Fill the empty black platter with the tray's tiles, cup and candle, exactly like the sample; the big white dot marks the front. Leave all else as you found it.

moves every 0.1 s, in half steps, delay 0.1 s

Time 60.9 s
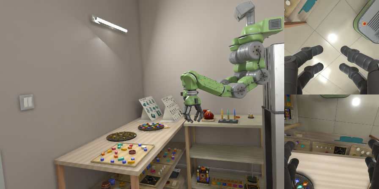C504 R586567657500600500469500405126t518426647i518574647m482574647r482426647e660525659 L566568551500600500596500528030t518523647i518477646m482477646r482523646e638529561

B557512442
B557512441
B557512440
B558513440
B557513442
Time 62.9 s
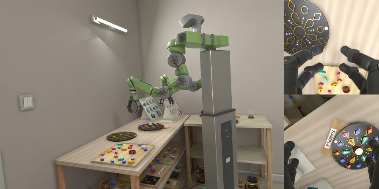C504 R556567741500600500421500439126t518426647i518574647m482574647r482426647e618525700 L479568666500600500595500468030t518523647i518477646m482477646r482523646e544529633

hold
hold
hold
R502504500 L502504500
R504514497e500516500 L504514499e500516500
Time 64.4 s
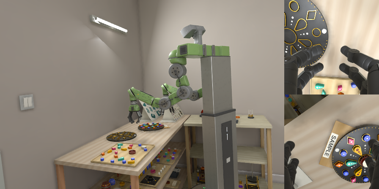C504 R556591741500600500421500439126t518426647i518574647m482574647r482426647e618548700 L479592666500600500595500468030t518523647i518477646m482477646r482523646e544553633

R502534500e498538502 L502534500e498538502
R502522500e498530502 L502522500e498528502
hold
hold
hold
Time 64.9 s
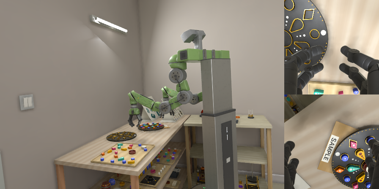C504 R556596742500600500421500439126t518426647i518574647m482574647r482426647e618554700 L479597666500600500595500468030t518523647i518477646m482477646r482523646e544559633

hold
hold
L506504480498498500500
L512508457496494501500
L517512430496490503500
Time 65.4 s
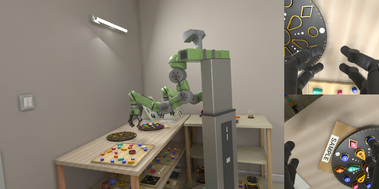C504 R556596742500600500421500439126t518426647i518574647m482574647r482426647e618554700 L480598661500600499596500470030t518523647i518477646m482477646r482523646e546559631

L521516408494486503500
L527522389492484502500
L529524376490482502500
L530526370488482502500
R502500500 L530526370488482500500
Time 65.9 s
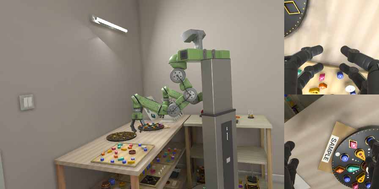C504 R556596741500600500421500439126t518426647i518574647m482574647r482426647e618554700 L486604631498600492599501485030t518523647i518477646m482477646r482523646e560565622

L528526370488480500500
L528526368488480500500
L530526370488482500500
L528526372488482500500
L524524383490482500500
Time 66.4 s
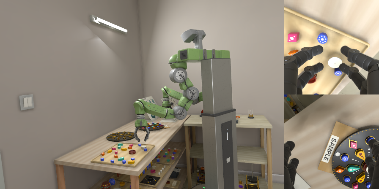C504 R556596741500600500421500439126t518426647i518574647m482574647r482426647e618554701 L494612595500599483600500503030t518523647i518477646m482477646r482523646e567570620

L521518400490486500500
L518514423492490500500
L512508447494492499500
L507504472
hold
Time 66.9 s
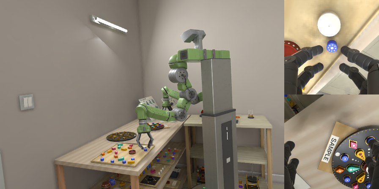C504 R556596741500600500421500439126t518426647i518574647m482574647r482426647e618554701 L498615577503598478599500513030t518523647i518477646m482477646r482523646e565572619

hold
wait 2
L502500500
hold
hold
L502508500
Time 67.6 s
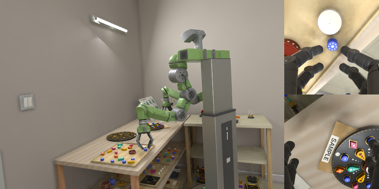C504 R556596741500600500421500439126t518426647i518574647m482574647r482426647e617554700 L498615577503597478599500513030t518523647i518477646m482477646r482523646e565572619

L504516501
L504516501
L502510500
hold
hold
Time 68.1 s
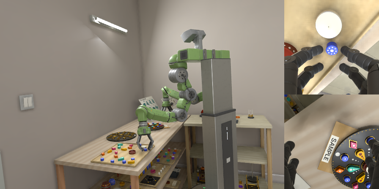C504 R556596741500600500421500439126t518426647i518574647m482574647r482426647e617554700 L498619577503597478599500513030t518523647i518477646m482477646r482523646e566573620

hold
Lt500495500i500504500m500504500r500496500
L504500499
Lt500495500i500504500m500504500r500496500
Lt500496500i500504500m500504500r500496500
Li500504500m500504500r500496500
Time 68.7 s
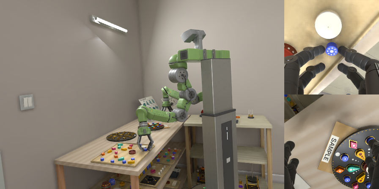C504 R556596741500600500421500439126t518426647i518574647m482574647r482426647e617554700 L498619577503597478599500513021t518518647i518481646m482481646r482519646e566573620

Lt500492497i500511496m500511496r500489496
Lt500482492i500525489m500524489r500476489
Lt500477489i500531484m500528485r500472485
L502490500t500481491i500526487m500517491r500483491
L500478500500500502500t500483492i500524489m500512495r500488495
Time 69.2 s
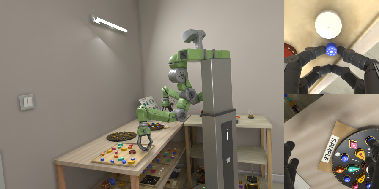C504 R556596741500600500421500439126t518426647i518574647m482574647r482426647e617554700 L498618577503597478599500513016t518515646i518483646m482495641r482505641e566573620

L498470511500502502500t500485494i500521492m500508497r500492497
L493466528500506500500t500487495i500519493m500506498r500494498
L485470550500510500500t500489496i500516494m500504499r500496499
L479480571500514500500t500490496i500514495m500502499r500498499
L473486593500520500500t500492497i500512496m500500501r500500501
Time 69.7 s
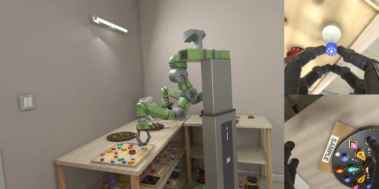C504 R556596741500600500421500439126t518426647i518574647m482574647r482426647e617554701 L495611588501597477600501505017t518515646i518483646m482494643r482506643e566571620

L466488608500524500500t500493498i500509497m500498501r500502501
L463490617502524500500t500494498i500508498m500497501r500503501
L462492621502524500500t500495498i500506498m500496501r500504501
L462494621502526500500t500496499i500505499m500495502r500505502e464496513
L464496621502526502500t500497499i500504499e459498518
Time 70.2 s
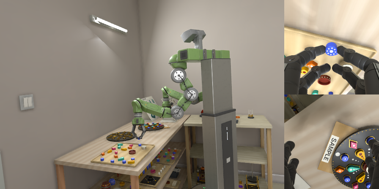C504 R556596741500600500421500439126t518426647i518574647m482574647r482426647e617554700 L484609619496597477598500482018t518516647i518482646m482489644r482511644e560568622

L463498623502526502500t500496498i500506498m500498500r500502500e454494527
L462500621502526500500e450492534
Re500498500 L462502621502526500500t500496499i500506498e445494541
L462504621502524502500t500494498i500509497m500503499r500497499
L463504615502524502500t500490496i500514494m500508497r500492497
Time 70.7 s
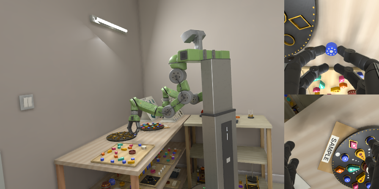C504 R556596742500600500421500439126t518426647i518574647m482574647r482426647e618554700 L473610653491597478591500459018t518516647i518482646m482488644r482512644e546566632

L469506602502522500500t500488495i500517493m500511496r500489496
L475510582502518502500t500489496i500516494m500507497r500493497
L481512561502512502500i500514495m500503499r500497499
L489508537502508502500t500491497i500512496m500501500r500499500
L497502515t500492498i500511497m500499501r500501501
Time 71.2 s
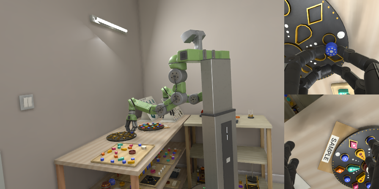C504 R556596742500600500421500439126t518426647i518574647m482574647r482426647e618554700 L467612673488597480584500446017t518515646i518483646m482493643r482507643e537563642

Lt500493498i500509497m500498501r500502501
Lt500495498i500508498m500497501r500503501
L502498498502500500500t500496498i500506498m500496501r500504501
Lt500497499i500505499m500495502r500505502
Lt500497499i500504499m500495502r500505502
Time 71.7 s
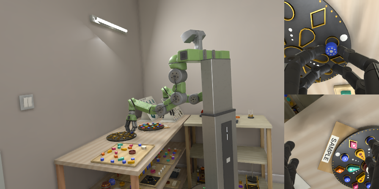C504 R556596741500600500421500439126t518426647i518574647m482574647r482426647e618554700 L467613673488597481584500446018t518516647i518482647m482489644r482511644e537563642

L502502500t500496499i500506498m500499501r500501501
L504512499i500507498
L504518497
L504516497i500506498
L502510500t500496499i500504499m500499500r500501500
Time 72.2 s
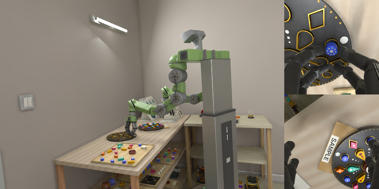C504 R556596741500600500421500439126t518426647i518574647m482574647r482426647e618554700 L467616673488597481584500446018t518516647i518482647m482488645r482512645e538565642

L502508500t500497499m500498500r500502500
Li500503499m500497501r500503501
hold
L502500500
Li500505499
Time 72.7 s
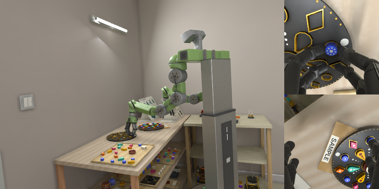C504 R556596741500600500421500439126t518426647i518574647m482574647r482426647e618554700 L467617673488597481584500446019t518516647i518482647m482485646r482515646e538565642

hold
Lt500499500i500502500
Lt500499500i500500499
L500498500t500501500i500499500m500499500r500501500
Lt500502500i500498500m500498500r500502500
L502498500t500503500i500498500m500497500r500503500
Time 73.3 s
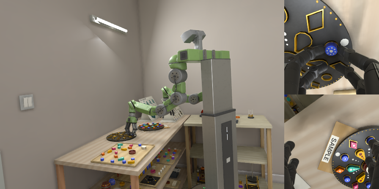C504 R556596741500600500421500439126t518426647i518574647m482574647r482426647e618554700 L467617673488597481584500446021t518517647i518481647m482485646r482515646e538565642

Lt500503500i500497500m500496500r500504500
L502492500t500506499i500496499m500494500r500506500
L502480498t500504499i500498499
L506470489i500499500
L509466472m500498500r500502500
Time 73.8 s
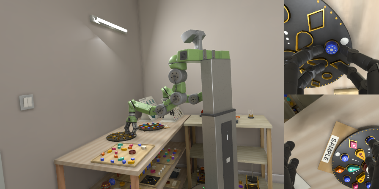C504 R556596742500600500421500439126t518426647i518574647m482574647r482426647e618554700 L467615673488597481584500446030t518523646i518477646m482479646r482521646e538564641

L514470448
L521476427502500500500
L527482405502500498500
L531486388
L532492382502500498500
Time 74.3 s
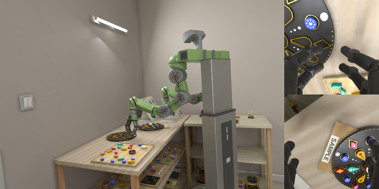C504 R556596741500600500421500439126t518426647i518574647m482574647r482426647e618554700 L472608654488598483584501446030t518523646i518477647m482478646r482522646e548566630

L534494379
L534498379
L534506379500500498500
L531514386
L527520397500498498500
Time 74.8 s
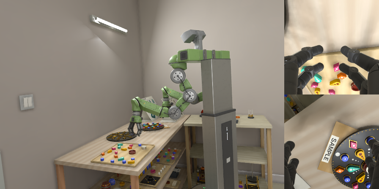C504 R556596741500600500421500439126t518426647i518574647m482574647r482426647e618554700 L481608621489598485584501446030t518523646i518477647m482477646r482522646e562569621

L523528416500498498500
L517534440
L511528463
L505512485
hold
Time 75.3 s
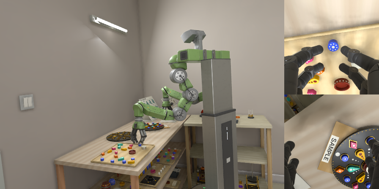C504 R556596741500600500421500439126t518426647i518574647m482574647r482426647e618554701 L485616604490598485584500446030t518523646i518477647m482477646r482522646e566572621

L502498500500500500500
hold
hold
L502512500t500496500i500505500m500504500r500496500
L502524500
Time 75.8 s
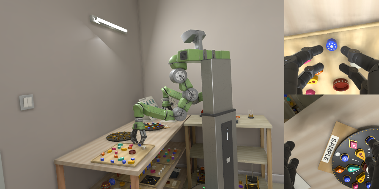C504 R556596741500600500421500439126t518426647i518574647m482574647r482426647e618554700 L485616604490598485584500446030t518523646i518477647m482478646r482522646e566572621

L502518500t500496500i500505500m500504500r500496500
Lt500496500i500504500m500504500r500496500
Lt500498499i500505498m500503499r500497499
Lt500488495i500519492m500518493r500482493
Lt500477489i500534482m500532483r500468483
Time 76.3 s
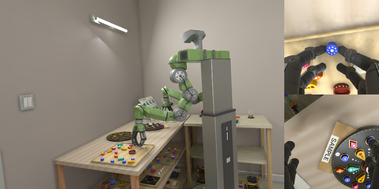C504 R556596741500600500421500439126t518426647i518574647m482574647r482426647e618554700 L485619604490598485584500446019t518518646i518483646m482483646r482517646e566573621

L502496500t500472486i500538477m500535479r500465479
L502484500t500474487i500535480m500523486r500477486
L501472504t500476488i500533482m500521488r500479488
L491466516t500478490i500530484m500518490r500482490
L480466532t500480491i500528486m500516492r500484492
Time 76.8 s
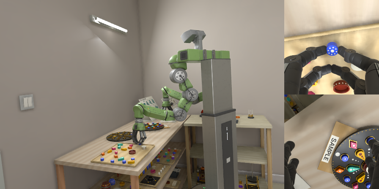C504 R556596741500600500421500439126t518426647i518574647m482574647r482426647e618554700 L485615605490598485584500446015t518516645i518485645m482495641r482505641e565571621

L464472556t500481492i500526488m500514493r500486493
L451480575t500482493i500525489m500513494r500487494
L440484591t500483493i500524489m500512494r500488494
L432488603t500484494i500523490m500511495r500489495
L429492607t500486494i500521491m500509496r500491496
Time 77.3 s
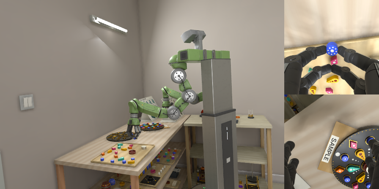C504 R556596741500600500421500439126t518426647i518574647m482574647r482426647e618554700 L472609624491598485584499446016t518516646i518485646m482495642r482505642e549566624

L431496607t500487495i500519492m500507497r500493497
Re500498500 L437502596t500489496i500517494m500505498r500495498e427484543
L446508582i500515494m500504498r500496498
L461512561t500490496i500514495m500503499r500497499
L473514542t500491496i500513495m500502499r500498499
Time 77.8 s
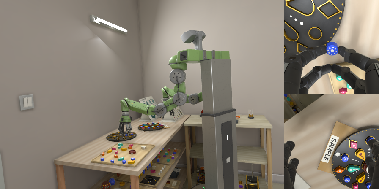C504 R556596742500600500421500439126t518426647i518574647m482574647r482426647e618554700 L454610650491598484584499446016t518517646i518484646m482494643r482506642e531561635

L488512521t500491497m500501500r500499500
Lt500492497i500512496
hold
hold
Li500511496r500499499
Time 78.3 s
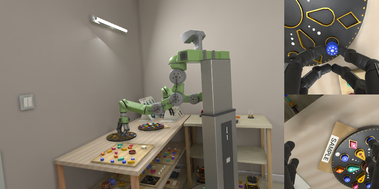C504 R556596741500600500421500439126t518426647i518574647m482574647r482426647e618554700 L451613654491598485584500446017t518517646i518484646m482493643r482507643e529561636

L502498500
L502504500t500492497m500500499
L502512500r500499500
L502516500m500501500
L502514500t500491496i500513495m500503499r500497499
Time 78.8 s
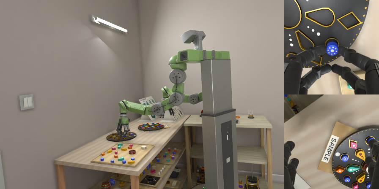C504 R556596741500600500421500439126t518426647i518574647m482574647r482426647e618554700 L451615654490598485584500446017t518517646i518484646m482492643r482507643e529562636

L502512500t500490496i500514494m500504498r500496498
L502508500i500514495m500504499
L502504500m500503499r500497499
Lm500504499r500497499
hold
Lm500503499
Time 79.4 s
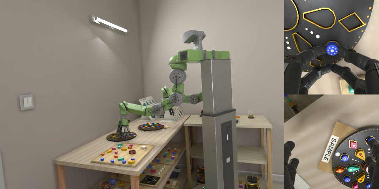C504 R556596741500600500421500439126t518426647i518574647m482574647r482426647e618554700 L451617654490598485584500446017t518517646i518484646m482494643r482507643e529562636

Li500513495r500497499
Lt500495499i500507498m500501500r500499500
L502498500t500499500i500501500m500501500r500499500
Lt500501500i500499500m500499500r500501500
Lt500501500i500498500m500498500r500502500
Lt500502500i500498500m500497500r500503500
L502496500t500503500i500497500m500497500r500503500
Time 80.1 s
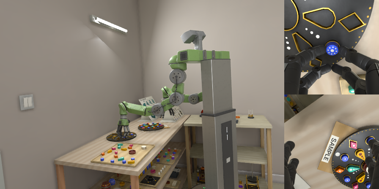C504 R556596741500600500421500439126t518426647i518574647m482574647r482426647e618554700 L451618654490598485584500446021t518519647i518482647m482492643r482509643e529562636

L502490500t500503499m500497500r500503500
L502480500i500497500m500494501r500506501
L504470491500504502500t500499500m500492502r500508502
L510466478498512502500t500499501m500492503r500508503
L518468458494524503500m500493502r500506502
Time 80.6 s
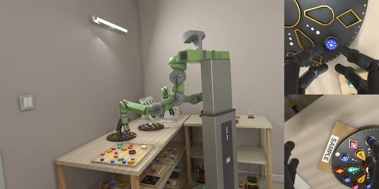C504 R556596742500600500421500439126t518426647i518574647m482574647r482426647e618554700 L452611651488598485580501440026t518521647i518479647m482482646r482518646e531562635

L524474436493534505500r500504501
L530480421493544505500t500501500
L535484408491550508500
L538490401492554510500
L540496401492556512500
